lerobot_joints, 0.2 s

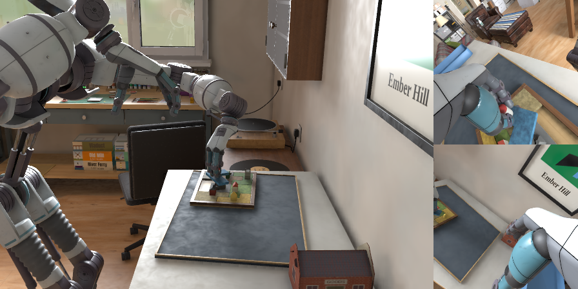R joints 95 82 -36 137 -89 87 -140, 484 -308 449, 1 1 -100, 97 25 1, 119, tips 21 -14 152, 30 130 154, 6 130 155. L joints 95 54 -83 108 108 -62 -58, 603 134 112, 2 -1 -100, 22 97 -1, 10, tips 22 -43 153, 34 -72 154, 9 -74 154. Torso joints 480. Camera 820 -1334 716, -14 94 -32, 99 15 1
{"right_j1.pos": 94.8, "right_j2.pos": 82.0, "right_j3.pos": -36.1, "right_j4.pos": 137.1, "right_j5.pos": -89.2, "right_j6.pos": 87.4, "right_j7.pos": -139.6, "right_grip.pos": 100, "right_thumb_x.pos": 21.3, "right_thumb_y.pos": -13.6, "right_thumb_z.pos": 151.9, "right_index_x.pos": 29.9, "right_index_y.pos": 129.6, "right_index_z.pos": 153.6, "right_middle_x.pos": 5.8, "right_middle_y.pos": 130.3, "right_middle_z.pos": 154.5, "left_j1.pos": 94.8, "left_j2.pos": 53.9, "left_j3.pos": -82.8, "left_j4.pos": 107.8, "left_j5.pos": 107.9, "left_j6.pos": -62.4, "left_j7.pos": -58.3, "left_grip.pos": 8, "left_thumb_x.pos": 21.5, "left_thumb_y.pos": -42.7, "left_thumb_z.pos": 152.6, "left_index_x.pos": 33.8, "left_index_y.pos": -72.1, "left_index_z.pos": 154.4, "left_middle_x.pos": 9.2, "left_middle_y.pos": -74.1, "left_middle_z.pos": 153.9, "t1.pos": 479.7}

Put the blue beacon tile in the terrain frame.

{"right_j1.pos": 95.0, "right_j2.pos": 82.0, "right_j3.pos": -36.0, "right_j4.pos": 137.1, "right_j5.pos": -89.2, "right_j6.pos": 87.5, "right_j7.pos": -139.7, "right_grip.pos": 100, "right_thumb_x.pos": 21.2, "right_thumb_y.pos": -13.5, "right_thumb_z.pos": 151.9, "right_index_x.pos": 30.0, "right_index_y.pos": 129.5, "right_index_z.pos": 153.6, "right_middle_x.pos": 5.7, "right_middle_y.pos": 130.2, "right_middle_z.pos": 154.5, "left_j1.pos": 94.2, "left_j2.pos": 55.4, "left_j3.pos": -82.1, "left_j4.pos": 107.1, "left_j5.pos": 114.1, "left_j6.pos": -75.8, "left_j7.pos": -78.0, "left_grip.pos": 0, "left_thumb_x.pos": 22.5, "left_thumb_y.pos": -53.4, "left_thumb_z.pos": 149.6, "left_index_x.pos": 32.6, "left_index_y.pos": -66.4, "left_index_z.pos": 152.5, "left_middle_x.pos": 9.0, "left_middle_y.pos": -69.3, "left_middle_z.pos": 151.9, "t1.pos": 479.1}
